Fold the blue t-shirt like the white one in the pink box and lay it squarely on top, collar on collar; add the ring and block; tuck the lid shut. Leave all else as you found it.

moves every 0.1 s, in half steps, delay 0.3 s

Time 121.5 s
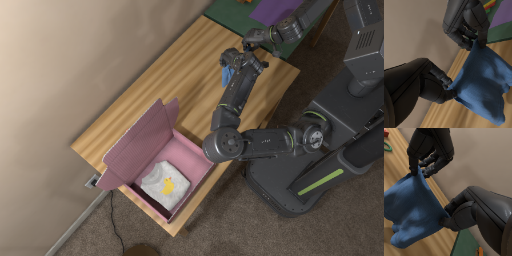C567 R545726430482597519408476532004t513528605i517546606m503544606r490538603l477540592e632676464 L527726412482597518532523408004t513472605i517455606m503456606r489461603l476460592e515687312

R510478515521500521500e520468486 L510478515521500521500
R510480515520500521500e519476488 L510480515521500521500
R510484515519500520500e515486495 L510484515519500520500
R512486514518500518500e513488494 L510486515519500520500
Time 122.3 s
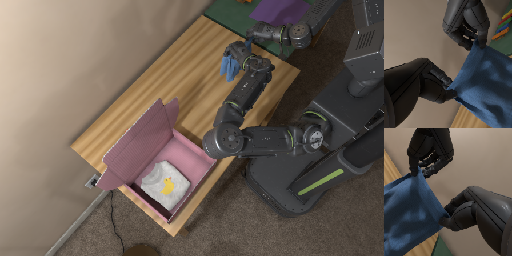C567 R547719436459582541418448523003t513529605i517546606m503544606r490538603l477540592e638669461 L529719418460582540523552418003t513471605i517455606m503456606r489461603l476460592e515686315

R503498501 L503498501
hold
hold
hold
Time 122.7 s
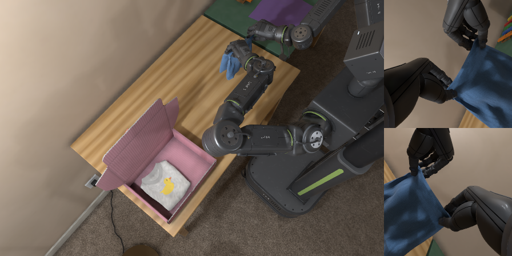C567 R547718437457579543420444521003t513529605i517546606m503544606r490538603l477540592e639668460 L529718419457579543521556420003t513471605i517455606m503456606r489461603l476460592e515686316

hold
hold
hold
hold
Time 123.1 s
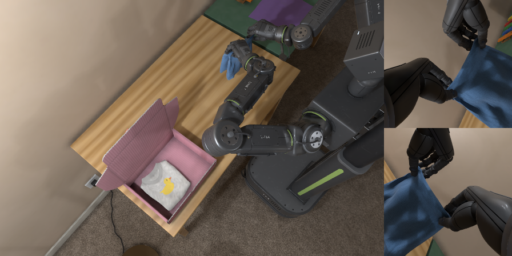C567 R547718437457579543420444521003t513529605i517546606m503544606r490538603l477540592e639668460 L529718419457579543521556420003t513471605i517455606m503456606r489461603l476460592e515686316

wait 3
B500501500
B499505501
B497512501
B496520502
B494528503
B493535504
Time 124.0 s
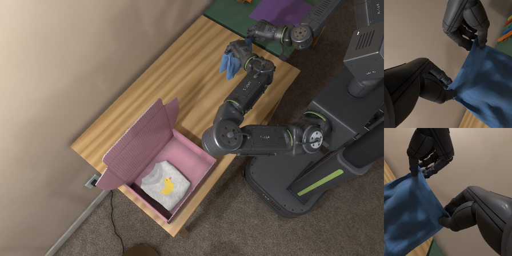C567 R546718435456579543420444521003t513529605i517546606m503544606r490538603l477540592e637668458 L528718417456579543521556420003t513471605i517455606m503456606r489461603l476460592e513686314

B491542505
B490548506
B489553506
B488557507
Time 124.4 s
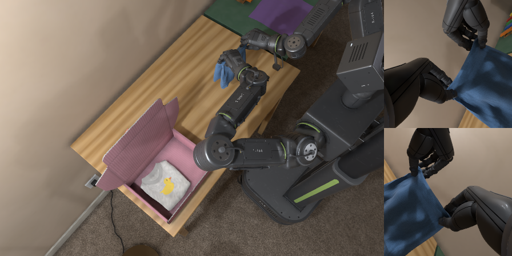C567 R537718422456579542419444520003t513529605i517546606m503544606r490538603l477540592e628668445 L519718404456579543522556420003t513471605i517455606m503456606r489461603l476460592e506686300

B487561507
B487565507
B486567508
B486568508
